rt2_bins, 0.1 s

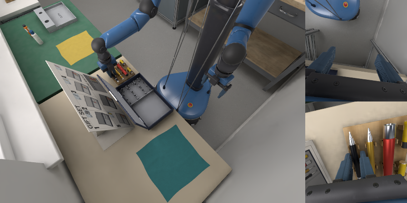R 575 -202 23, 0 0 -100, -100 0 0, 21. L 266 286 141, 0 0 -100, 0 100 0, 94. Base. Camera 715 410 754, -26 -37 -89, -78 63 -3

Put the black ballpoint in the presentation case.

0 128 128 128 128 128 128 255 128 128 128 128 128 128 0 128 128 128
